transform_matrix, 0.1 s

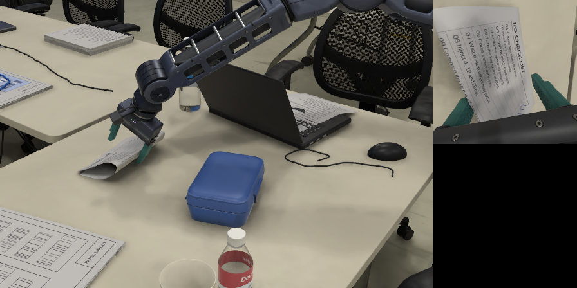R 712 -974 42, 6 -45 -89, 12 -88 45, 85. Camera 1571 -65 708, -71 -52 -47, -59 81 1
matrix: 0.991 0.118 0.055 0.712 0.130 -0.884 -0.448 -0.974 -0.004 0.451 -0.892 0.042; gripper: 0.085

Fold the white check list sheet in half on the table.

matrix: 0.990 0.133 0.040 0.707 0.139 -0.950 -0.280 -0.944 0.000 0.283 -0.959 0.037
